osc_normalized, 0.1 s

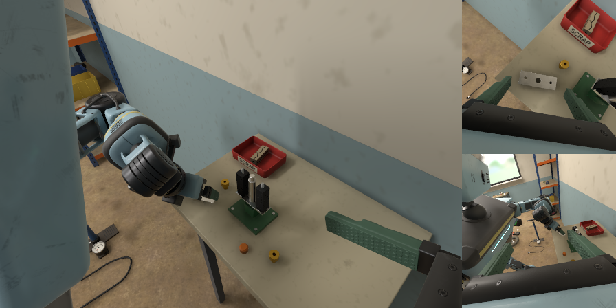R 390 -139 325, -20 94 -29, 98 21 0, 110. L 420 225 54, 41 31 -86, 61 -80 0, 106. Base. Camera 303 -190 541, 37 65 -67, 84 -54 -7

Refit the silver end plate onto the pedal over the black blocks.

[0.000, 0.000, 0.000, 0.000, 0.000, 0.000, -1.00, 0.001, 0.001, -0.002, -0.003, 0.000, 0.006, -0.93, 0.000, 0.000, 0.000]
